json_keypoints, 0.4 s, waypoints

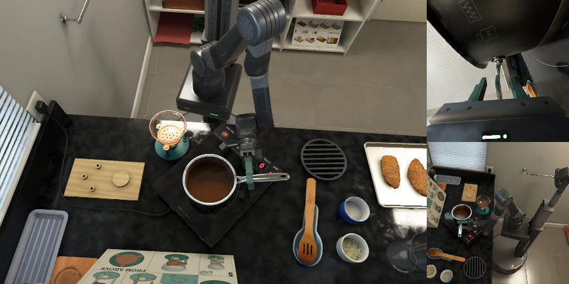R 541 265 144, 97 25 0, -5 20 -98, 50. Base. Camera 868 199 1010, -45 -9 -89, -24 97 3
{"arm": {"points": [424.5, 234.3, 143.2, 542.3, 257.6, 178.1, 538.9, 271.6, 109.4]}, "base": [0.0, 0.0, 0.000]}

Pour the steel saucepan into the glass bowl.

{"arm": {"points": [424.9, 234.8, 143.6, 541.5, 263.2, 154.0, 540.5, 267.2, 134.2]}, "base": [0.1, 0.2, 0.000]}
